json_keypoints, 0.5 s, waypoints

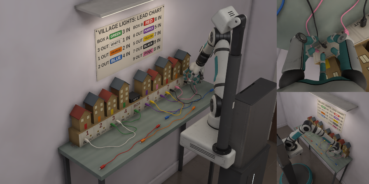R 544 -410 937, 38 0 -92, 92 -1 38, 51, tips 0 -33 147, 31 -10 146, 20 28 147, -20 27 146, -32 -11 146. Base. Camera -800 1597 2229, 58 -64 -50, -74 -67 1
{"arm": {"points": [498.2, -409.8, 1047.5, 511.2, -409.5, 923.0, 577.2, -410.0, 950.3], "thumb": [0.0, -33.3, 146.5], "index": [31.2, -10.3, 146.3], "middle": [20.0, 27.5, 146.8], "ring": [-19.9, 27.3, 146.2], "little": [-31.8, -10.5, 146.4]}, "base": [0.0, 0.0, 0.000]}

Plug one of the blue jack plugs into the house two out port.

{"arm": {"points": [475.2, -297.5, 1060.9, 474.7, -311.3, 936.5, 534.3, -276.6, 952.6], "index": [31.3, -10.2, 146.2], "middle": [19.8, 27.5, 146.9], "ring": [-20.0, 27.2, 146.3], "little": [-31.8, -10.7, 146.4]}}
